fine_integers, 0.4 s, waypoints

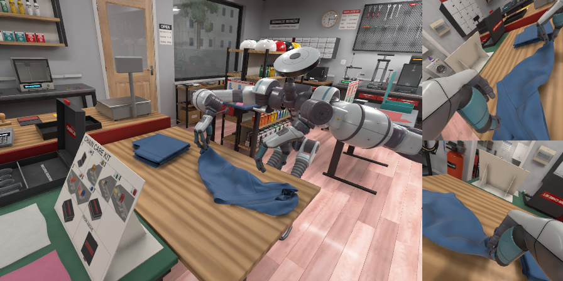R 670 -199 77, 1 18 -98, 100 0 1, 0, tips 19 43 153, 31 60 154, 6 61 154. L 741 236 169, 0 0 -100, -78 63 0, 47, tips 22 -26 153, 29 -93 154, 6 -94 154. Base. Camera 1432 557 572, -67 -63 -39, -69 72 5
66962,-19857,7735,-21372,-21285,-1968,0,1865,4320,15299,3099,6049,15430,634,6141,15362,74135,23635,16949,13589,-28314,-33,4709,2192,-2578,15278,2948,-9269,15409,576,-9385,15404,0,0,0

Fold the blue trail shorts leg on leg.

66955,-19847,7758,-21371,-21289,-1960,0,2472,7415,14099,2819,4147,14564,682,5304,14935,71608,27178,16287,11522,-29162,8,4898,2100,-2332,15274,2947,-9315,15423,576,-9341,15502,-5,-14,0
